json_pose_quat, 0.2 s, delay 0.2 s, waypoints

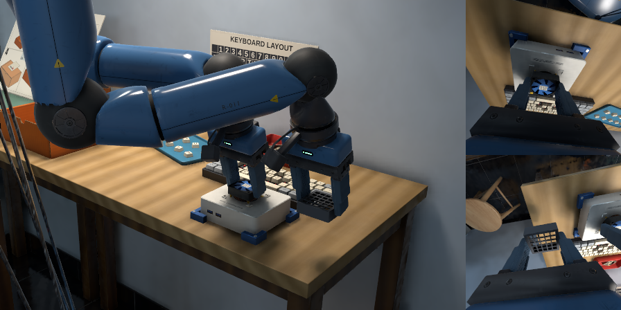R 453 -337 106, 30 10 -95, -31 95 0, 58. L 431 -163 70, 30 10 -95, -30 95 1, 49. Base. Camera -134 -934 491, 53 77 -36, 83 -56 3
{"right": {"position": [0.453, -0.337, 0.106], "rotation": [0.157, -0.154, 0.975, 0.024], "gripper": 0.058}, "left": {"position": [0.431, -0.163, 0.070], "rotation": [0.157, -0.149, 0.976, 0.027], "gripper": 0.049}, "base": [0.000, 0.000, 0.000]}

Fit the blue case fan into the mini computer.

{"right": {"rotation": [0.157, -0.154, 0.975, 0.022], "gripper": 0.043}, "left": {"position": [0.431, -0.163, 0.061], "rotation": [0.157, -0.150, 0.976, 0.022], "gripper": 0.035}}
